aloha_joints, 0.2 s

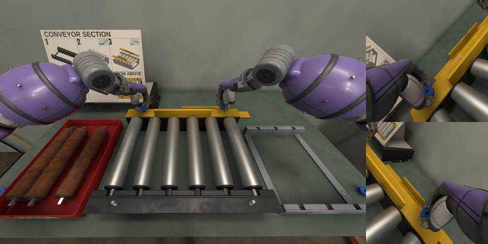R joints 104 52 -69 108 62 -69 35, 571 -164 129, 0 -1 -100, 94 35 0, 20, tips 15 29 124, 23 63 125, 6 64 124, -10 43 56. L joints 100 52 -67 108 60 -69 35, 571 165 116, 0 0 -100, -94 34 0, 20, tips 15 -29 124, 23 -63 125, 6 -64 125, -10 -43 56. Torso joints 367. Base. Head 0 47. Camera 185 0 446, 68 0 -73, 0 -100 0
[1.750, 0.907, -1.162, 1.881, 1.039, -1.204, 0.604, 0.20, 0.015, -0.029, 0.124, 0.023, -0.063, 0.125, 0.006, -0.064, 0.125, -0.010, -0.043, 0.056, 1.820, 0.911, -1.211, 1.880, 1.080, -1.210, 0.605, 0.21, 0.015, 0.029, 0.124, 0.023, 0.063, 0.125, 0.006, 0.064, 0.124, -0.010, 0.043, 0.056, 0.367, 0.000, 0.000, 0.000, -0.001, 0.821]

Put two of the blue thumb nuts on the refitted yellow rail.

[1.748, 0.909, -1.163, 1.882, 1.041, -1.203, 0.603, 0.05, 0.016, -0.047, 0.118, 0.022, -0.053, 0.122, 0.006, -0.054, 0.122, -0.010, -0.043, 0.056, 1.812, 0.905, -1.214, 1.873, 1.070, -1.203, 0.606, 0.05, 0.016, 0.047, 0.118, 0.022, 0.054, 0.122, 0.006, 0.056, 0.121, -0.010, 0.043, 0.056, 0.367, 0.000, 0.000, 0.000, -0.001, 0.820]
